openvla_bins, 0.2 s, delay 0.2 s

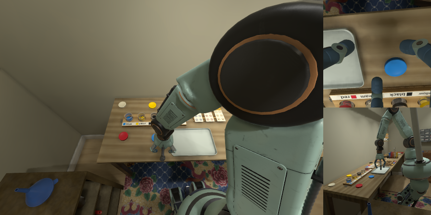R 9 209 637, 0 61 79, -84 -43 33, 68, tips 0 -42 146, 36 21 146, -36 21 146. Base. Camera 734, 0 -62 -79

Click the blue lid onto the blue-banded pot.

128 128 128 128 128 128 122 128 128 128 128 128 128 128 128 128 157 137 128
